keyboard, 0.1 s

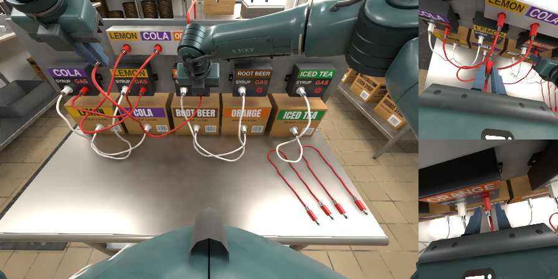R -28 291 501, 1 83 56, 100 0 -1, 30. L -246 148 390, 0 85 52, 100 1 0, 14. Base. Head 0 46. Camera 520, 0 72 70, 100 0 0

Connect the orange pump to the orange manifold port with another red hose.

R> d4 r11 s9 L> d15 r2 w3 x14
